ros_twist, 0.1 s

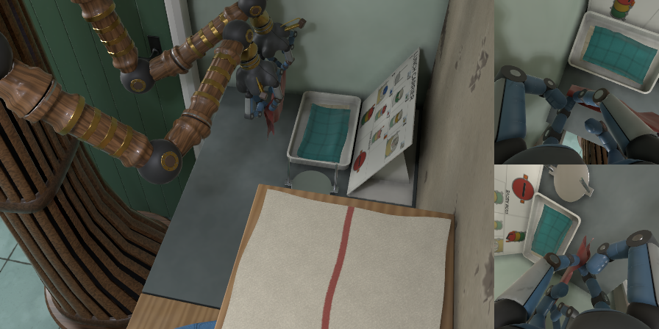R 599 199 1007, 27 7 -96, -88 42 -22, 0, tips 0 -5 176, 34 0 132, 0 14 179, -34 0 132. L 621 391 1007, 28 18 -94, 83 -54 15, 0, tips 0 3 175, 34 0 132, 1 -15 179, -34 0 132. Base. Camera 760 -1027 2155, -13 65 -75, 99 13 -6

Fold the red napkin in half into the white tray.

right_twist: {linear: {x: 0.146, y: -0.016, z: 0.008}, angular: {x: 0.00, y: 0.00, z: 0.00}}
right_gripper: {position: 0.000}
right_thumb: {thumb_x: 0.000, thumb_y: 0.000, thumb_z: 0.000}
right_index: {index_x: 0.000, index_y: 0.000, index_z: 0.000}
right_middle: {middle_x: 0.000, middle_y: 0.000, middle_z: 0.000}
right_ring: {ring_x: 0.000, ring_y: 0.000, ring_z: 0.000}
left_twist: {linear: {x: 0.148, y: -0.005, z: 0.002}, angular: {x: 0.00, y: 0.00, z: 0.00}}
left_gripper: {position: 0.000}
left_thumb: {thumb_x: 0.000, thumb_y: 0.000, thumb_z: 0.000}
left_index: {index_x: 0.000, index_y: 0.000, index_z: 0.000}
left_middle: {middle_x: 0.000, middle_y: 0.000, middle_z: 0.000}
left_ring: {ring_x: 0.000, ring_y: 0.000, ring_z: 0.000}
cmd_vel: {linear: {x: 0.000, y: 0.000}, angular: {z: 0.00}}
